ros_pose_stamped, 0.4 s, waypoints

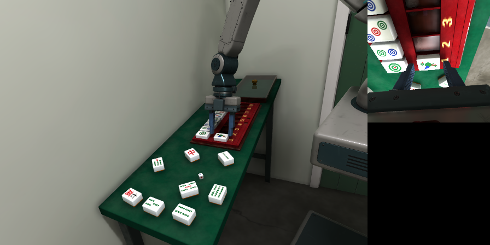R 461 171 45, -9 30 -95, -96 -29 0, 56. Camera 52 693 421, 68 -59 -44, -70 -70 -14
pose: {position: {x: 0.4609, y: 0.1713, z: 0.0447}, orientation: {x: -0.792, y: 0.589, z: 0.125, w: 0.095}}
gripper: {position: 0.0559}

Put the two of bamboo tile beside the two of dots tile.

pose: {position: {x: 0.4377, y: 0.1956, z: 0.0689}, orientation: {x: -0.723, y: 0.682, z: 0.094, w: 0.054}}
